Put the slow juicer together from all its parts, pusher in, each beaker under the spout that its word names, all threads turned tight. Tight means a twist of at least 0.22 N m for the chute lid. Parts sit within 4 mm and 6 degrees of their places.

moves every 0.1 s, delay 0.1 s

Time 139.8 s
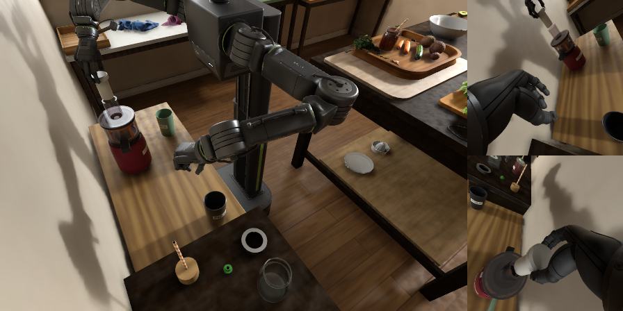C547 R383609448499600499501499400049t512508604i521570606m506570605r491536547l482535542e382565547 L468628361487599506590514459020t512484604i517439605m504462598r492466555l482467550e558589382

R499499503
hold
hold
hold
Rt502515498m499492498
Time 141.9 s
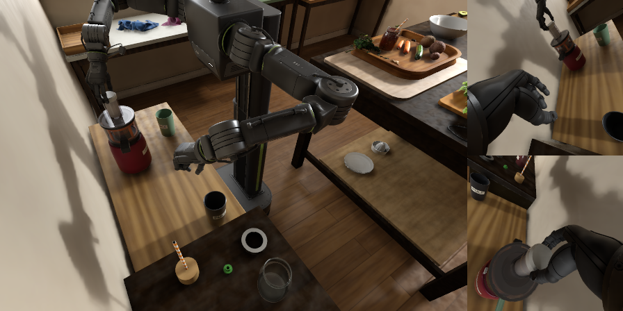C547 R383631449498600499501499400050t513508605i519570606m505570605r491536547l482535542e381574546 L468628361487599506590514459020t512484604i517439605m504462598r492466555l482467550e558588382

hold
hold
Rt500512499i500494499m500494499
R500499501t500504500i500498500m500498500
Rt500499500i500501500m500501500
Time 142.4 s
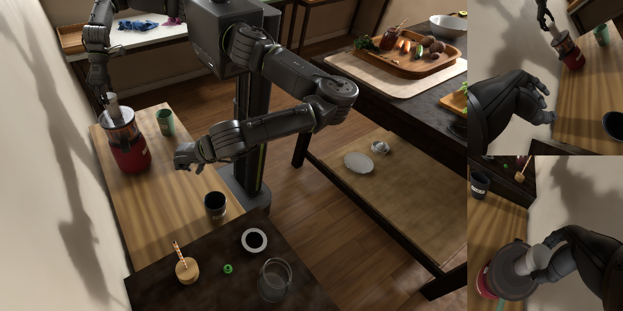C547 R383631449498600499501499400050t513508605i520570606m505570605r491536547l482535542e381574546 L468628361487599506590514459020t512484604i517439605m504462598r492466555l482467550e558588382

R500498501t500499500i500502500
Rt500498500i500502500m500502500
Rt500498500i500503500m500503500
Rt500494500i500506500m500506500r500499501l500500501
R501499502t500490500i500512500m500511500l500499503
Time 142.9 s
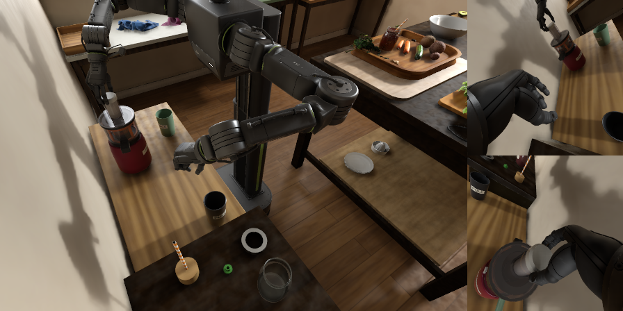C547 R383631448498600499501499400058t513504605i520574606m505574605r491536547l481535542e381574546 L468628361487599506590514459020t512484604i517439605m504462598r492466555l482467550e558588382

Rt500487499i500513499m500513500r500498505l501498505
Rt500491499m500510500r500499504l501499503
hold
Rr500500502l500500501
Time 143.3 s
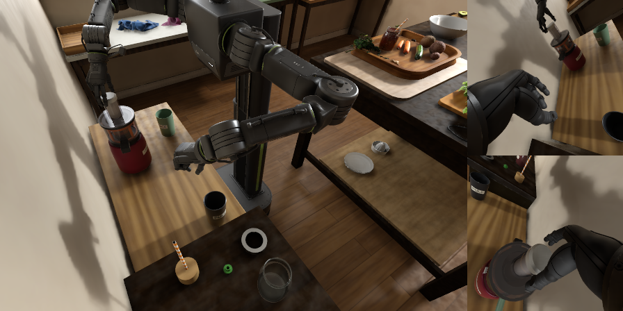C547 R383630449498600499501499400080t513491604i520587605m506587605r491534551l482533546e381574546 L468628361487599506590514459020t512484604i517439605m504462598r492466555l482467550e558588382

R500494502t500508501i500494500m500494500r500500504l500499504
R500483503500499500500t500514501i500488501m500488500
R499473511499496500500t500514500i500488500m500488500
R497469523496490500500t500511500i500489500m500488500
R495472536494484499500t500510500i500490500m500488500e510502539
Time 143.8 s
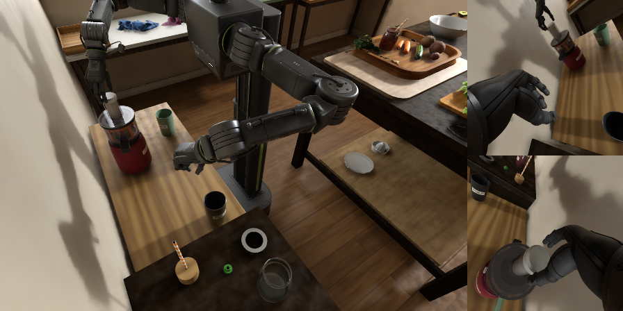C547 R383625450498600498503499400058t513505605i520575606m506576605r491534555l482532550e381572549 L468628361487599506590514459020t512484604i517439605m504462598r492466555l482467550e558588382

R493477544492480498500t500513500i500489500m500488500
R494487550492478497500t500512500i500489500m500488500
R498498552491477497500t500502500i500499500m500498500
R505513552492479497500t501512497i500494499m500494498r500500499l501501498
